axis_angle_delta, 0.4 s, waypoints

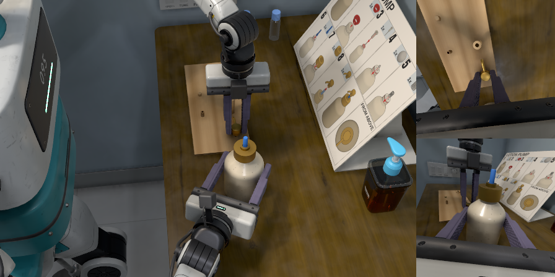R 455 85 71, 45 87 -17, 89 -46 0, 79. L 455 220 37, 0 -7 -100, 100 -6 0, 24. Base. Camera 326 -552 926, 5 64 -76, 99 -11 -2

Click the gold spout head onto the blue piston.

right position: 0.0 0.0 0.0; rotation: -0.87 0.48 0.10 0.2; gripper: 7.3
left position: -0.1 -2.6 6.8; rotation: 0.03 0.04 1.00 21.1; gripper: 1.8
base: 0.0 0.0 0.0
